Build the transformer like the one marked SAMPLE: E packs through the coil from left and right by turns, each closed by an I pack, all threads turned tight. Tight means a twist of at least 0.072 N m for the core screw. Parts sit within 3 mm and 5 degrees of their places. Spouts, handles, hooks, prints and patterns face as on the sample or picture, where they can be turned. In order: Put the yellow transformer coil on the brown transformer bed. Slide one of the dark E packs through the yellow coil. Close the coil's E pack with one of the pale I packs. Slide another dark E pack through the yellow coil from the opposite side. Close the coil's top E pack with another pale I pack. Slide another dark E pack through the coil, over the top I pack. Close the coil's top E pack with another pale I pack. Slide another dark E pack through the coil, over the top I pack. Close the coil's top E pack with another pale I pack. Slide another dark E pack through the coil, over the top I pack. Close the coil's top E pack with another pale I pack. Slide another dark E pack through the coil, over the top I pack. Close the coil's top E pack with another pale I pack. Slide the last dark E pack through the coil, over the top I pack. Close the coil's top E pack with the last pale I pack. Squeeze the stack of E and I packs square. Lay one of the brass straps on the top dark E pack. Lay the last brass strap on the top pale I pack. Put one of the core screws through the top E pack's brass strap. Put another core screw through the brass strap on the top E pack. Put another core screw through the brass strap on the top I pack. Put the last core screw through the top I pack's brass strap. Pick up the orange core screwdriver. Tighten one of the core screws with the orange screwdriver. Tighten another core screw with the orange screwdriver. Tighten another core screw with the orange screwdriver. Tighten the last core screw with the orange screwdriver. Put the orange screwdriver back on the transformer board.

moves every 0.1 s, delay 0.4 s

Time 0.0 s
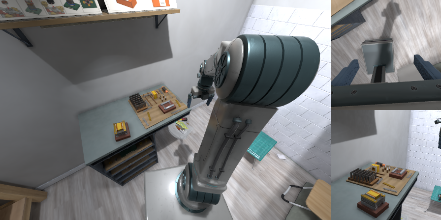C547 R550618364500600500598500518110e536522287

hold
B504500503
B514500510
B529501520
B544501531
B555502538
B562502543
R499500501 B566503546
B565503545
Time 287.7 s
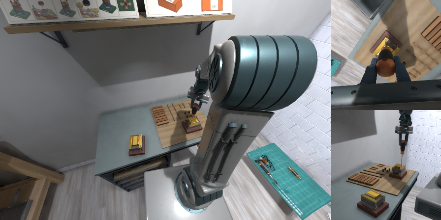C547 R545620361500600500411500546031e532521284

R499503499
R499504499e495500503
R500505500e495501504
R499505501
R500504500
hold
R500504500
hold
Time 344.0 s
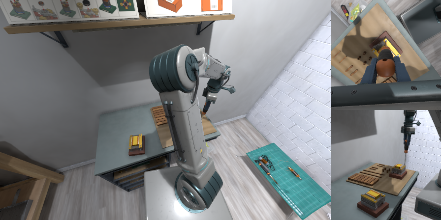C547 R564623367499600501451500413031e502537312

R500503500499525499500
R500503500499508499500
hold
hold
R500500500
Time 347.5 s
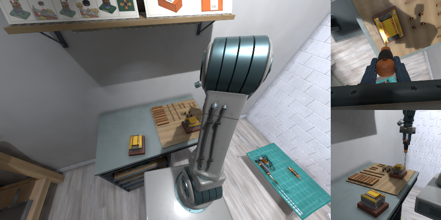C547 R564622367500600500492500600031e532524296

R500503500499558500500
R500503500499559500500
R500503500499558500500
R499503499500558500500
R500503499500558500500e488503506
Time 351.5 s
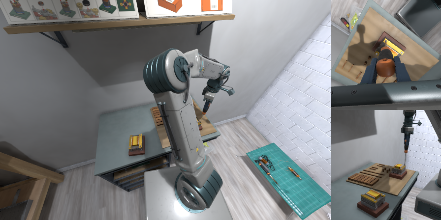C547 R564622367500600500466500406031e505534310

R500499500500443500500
R500500500500443500500
R500500501500443500500e514496495
R500500500499443500500
R500500500499443500500
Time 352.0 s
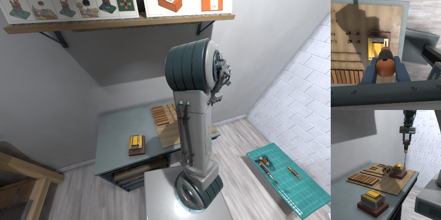C547 R564622367499600501561501421031e518528302

R500499500500443500500
R500500500500444501500
R500500499500443500500
R500500500500443500500
R500499500500443500500e505499498
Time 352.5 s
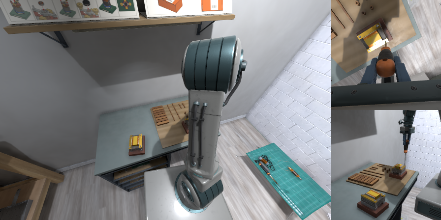C547 R564622367499600500600501498031e524526300

R500499500500443500500
R500500500500443500500
R500500499500443500500
R501500499500447500500
R500502500500465500500
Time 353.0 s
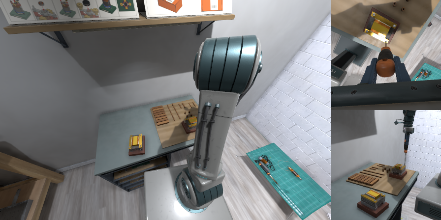C547 R564622367499600499548501588031e529525298

R500505500500489500500
R500504500500519500500
R500502500500543500500
R500502500499555500500
R500502500499558500500e490503507
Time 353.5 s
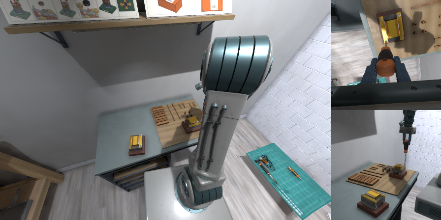C547 R564623367500600500481500598031e532524297

R500502500499559500500
R499503499499559500500
R499503499500559500500
R499503499500559500500
R499503500500559501500e487504508
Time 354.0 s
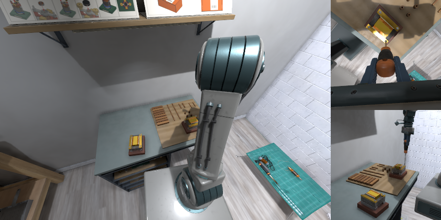C547 R564623367499600500562500579031e528525298

R499503500499559501500
R499503500500559501500
R499503500500560501500
R499503500500560501500e482507510
R499503500500560501500
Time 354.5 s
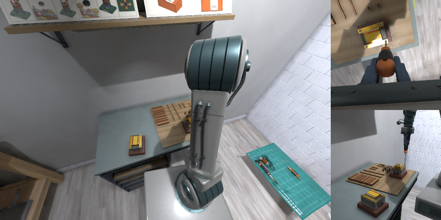C547 R564623367499600500600501492031e523526300

R499503500500560500500
R499503500500560500500e475511515
R499503500500560500500
R499503501500556500500
R499503500500538500500
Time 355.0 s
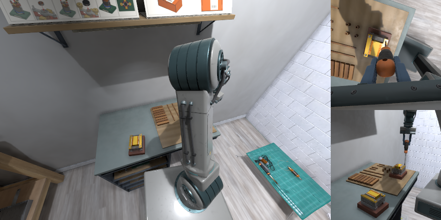C547 R564623367499600501547501412031e515529304

R500503500500518500500
hold
hold
R500503500500497500500
R500502500500492500500
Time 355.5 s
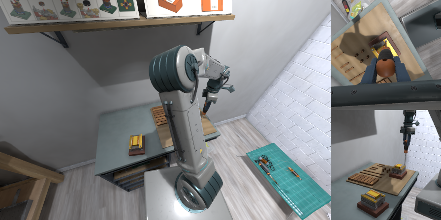C547 R564623367500600501479500402031e507533309

R500495500500492500500
R499488502501494500500
R497486512501494501500
R494489523500490501500e500506512
R492496531499488500500
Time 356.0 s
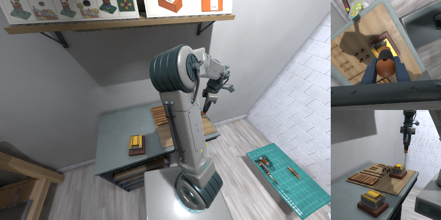C547 R564623367500600501485501401031e507533309

R491500532500488500500
R493501524500491500500
R496500517500490501500
R498500509500474501500
R499499504501456500500
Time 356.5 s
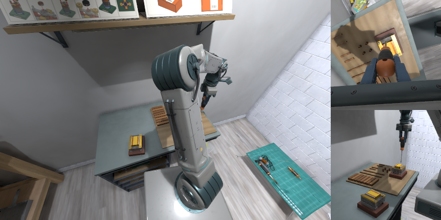C547 R561618378499600501503501400031e508535313

R501499499501445500500e518490491
R500499499500443500500
R500500500500443500500
R500500500500443500500
R501500499500442500500
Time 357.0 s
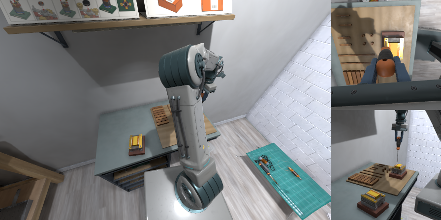C547 R560618382498600501546501411031e512535314

R500500500500442500500e513496495
R499500501500442500500
R499499500500443500500
R500499500501443500500
R501500500501442500500
